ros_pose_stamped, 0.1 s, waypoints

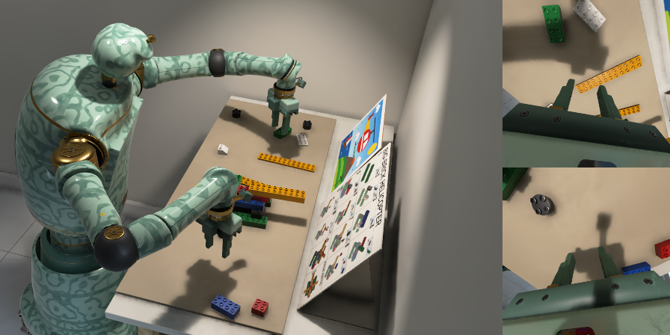R 481 -279 68, 1 0 -100, 84 -54 1, 43. L 619 247 115, 0 -1 -100, 60 -80 1, 43. Base. Camera 569 -1273 1084, -2 80 -60, 99 7 7
right_pose: {position: {x: 0.4815, y: -0.2786, z: 0.0681}, orientation: {x: 0.877, y: 0.481, z: 0.004, w: 0.005}}
right_gripper: {position: 0.0435}
left_pose: {position: {x: 0.6188, y: 0.2468, z: 0.1148}, orientation: {x: 0.950, y: 0.313, z: 0.000, w: 0.003}}
left_gripper: {position: 0.0435}
base: {forward: 0.0000, left: 0.0000, turn_left: 0.000}

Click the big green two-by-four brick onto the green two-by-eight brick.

right_pose: {position: {x: 0.4814, y: -0.2787, z: 0.0671}, orientation: {x: 0.877, y: 0.481, z: 0.004, w: 0.005}}
right_gripper: {position: 0.0426}
left_pose: {position: {x: 0.6313, y: 0.3480, z: 0.0748}, orientation: {x: 0.904, y: 0.427, z: 0.001, w: 0.001}}
